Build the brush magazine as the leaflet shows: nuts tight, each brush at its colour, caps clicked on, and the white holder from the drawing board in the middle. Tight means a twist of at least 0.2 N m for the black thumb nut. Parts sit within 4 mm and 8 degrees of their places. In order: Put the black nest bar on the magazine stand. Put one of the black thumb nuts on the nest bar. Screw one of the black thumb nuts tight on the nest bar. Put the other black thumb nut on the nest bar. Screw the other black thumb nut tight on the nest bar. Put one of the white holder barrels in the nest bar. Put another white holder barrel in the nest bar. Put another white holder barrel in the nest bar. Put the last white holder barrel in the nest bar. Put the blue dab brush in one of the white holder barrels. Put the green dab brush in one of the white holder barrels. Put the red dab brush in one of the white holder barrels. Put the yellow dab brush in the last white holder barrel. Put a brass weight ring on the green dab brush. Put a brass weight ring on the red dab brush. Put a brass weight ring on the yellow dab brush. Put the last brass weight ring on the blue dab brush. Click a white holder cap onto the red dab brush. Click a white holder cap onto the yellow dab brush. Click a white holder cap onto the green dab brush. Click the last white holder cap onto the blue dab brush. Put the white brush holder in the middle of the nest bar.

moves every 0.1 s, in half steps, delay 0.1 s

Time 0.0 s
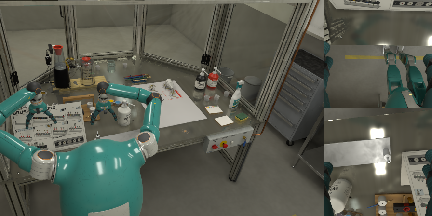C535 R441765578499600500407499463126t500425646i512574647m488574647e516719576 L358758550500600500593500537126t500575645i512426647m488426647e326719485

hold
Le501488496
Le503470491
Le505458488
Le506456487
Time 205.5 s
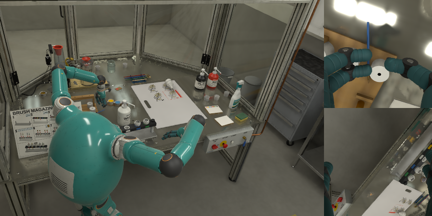C535 R548746516469591527414461533126t500425646i512574647m488574647e534698433 L420809675499600510563508422015t500517629i512485630m488485630e364719632

L497560537501498502500
L497564530
L498558520
L497548511
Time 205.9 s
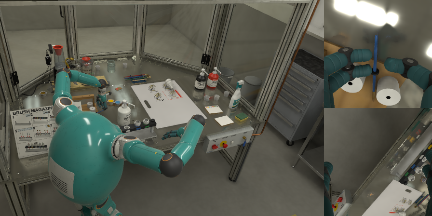C535 R549746516469591527414461533126t500425646i512574647m488574647e534698433 L419822681498600509563509423015t500517629i512485630m488485630e369727635

L497536505
L499524503
L501516502
hold
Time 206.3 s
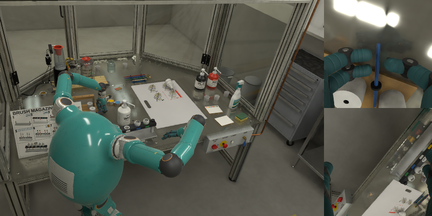C535 R548746516469591527414461533126t500425646i512574647m488574647e534698433 L419827682498600510563509423015t500517629i512485630m488485630e371731635

hold
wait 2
L498500501
L499502503t500496500i500504500m500504500
Lt500495500
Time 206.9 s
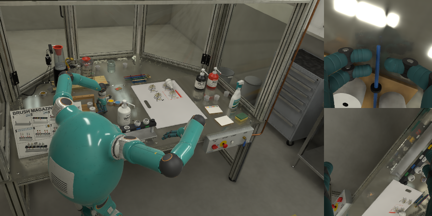C535 R549746516469591527414461533126t500425646i512574647m488574647e534698433 L419828682498599510563509423015t500517629i512485630m488485630e371731636

Li500505500m500504500
Lt500496500i500505500m500504500
Li500505500m500504500
Lt500497500i500505500m500504500
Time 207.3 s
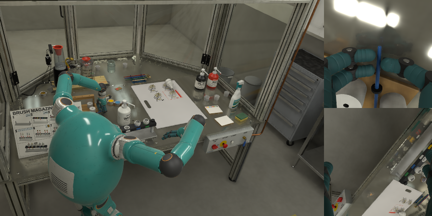C535 R548746516469591527414461533126t500425646i512574647m488574647e534698433 L419828682498599510563509423004t500511629i512490630m488490630e371731636

Lt500496500i500505500m500504500
Lm500504500
Lt500501500i500500499m500499500
Lt500499498i500502498m500501499
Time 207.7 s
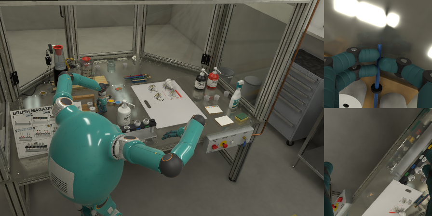C535 R548746516469591527414461533126t500425646i512574647m488574647e534698433 L419828682498599510563509423000t500509630i512493631m488493631e371731636

Lt500497497i500503497m500502498
Lt500496497i500504498m500503498
Lt500495497m500504498
hold
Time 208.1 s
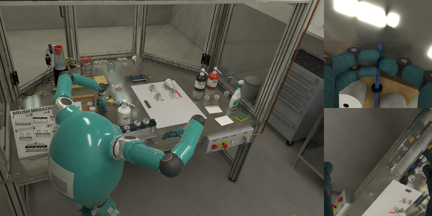C535 R548746516469591527414461533126t500425646i512574647m488574647e534698433 L419828682498599510563509423000t500510629i512493630m488493630e371731636

hold
hold
L500492500
L499480498
L501462497
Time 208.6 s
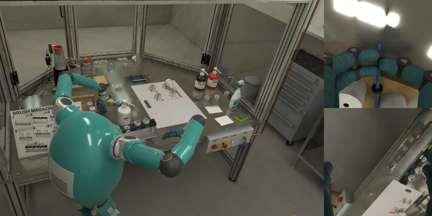C535 R549746516469591527414461533126t500425646i512574647m488574647e534698433 L419827682498599510563509423000t500510629i512493630m488493630e370730635

L505448494
L514438479
L529436459499498503500e498456494
L540436441500496506500
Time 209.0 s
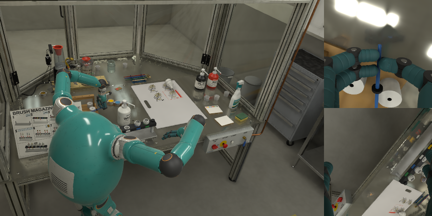C535 R548746516469591527414461533126t500425646i512574647m488574647e534698433 L420817680498599510563509423000t500510629i512493630m488493630e368725634

L547438430501494508500
L550440427500494506500
L550440427500496506500
L550440425500496506500
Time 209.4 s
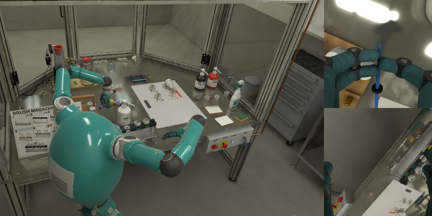C535 R549746516469591527414461533126t500425646i512574647m488574647e534698433 L430803666493599511566512426000t500510629i512493630m488493630e370716634

L550440425500494506500
L550438427500494506500e542464499
L550438427500496506500e549462497
L550440427500496506500e551464496
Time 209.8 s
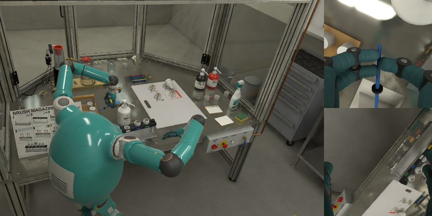C535 R549746516469591527414461533126t500425646i512574647m488574647e534698433 L442788648488599511568516429000t500510629i512494630m488493630e380707633

L550438427500494506500
L550442427501494508500
L550438427502496506500
L550440427500496506500
